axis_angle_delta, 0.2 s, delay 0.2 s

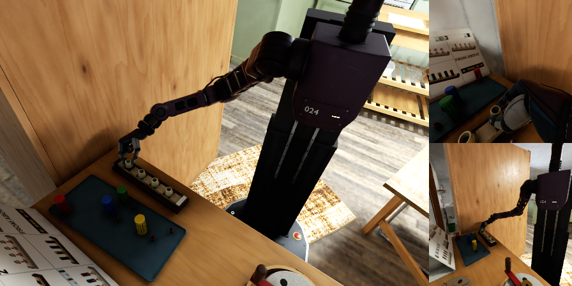R 267 -546 60, 71 28 -64, 37 -93 0, 9, tips 13 22 104, 13 50 106, 5 38 53, -9 36 47, -18 35 43. Base. Camera 742 -116 739, -70 -19 -69, -34 94 8

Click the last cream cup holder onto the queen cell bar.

position: 0.0 -0.1 -1.3; rotation: -0.54 0.80 -0.26 0.1; gripper: 0.0; thumb: 0.2 1.3 -0.4; index: 0.2 -1.2 -0.4; middle: 0.0 0.0 0.0; ring: 0.0 0.0 0.0; little: 0.0 0.0 0.1
base: 0.0 0.0 0.0
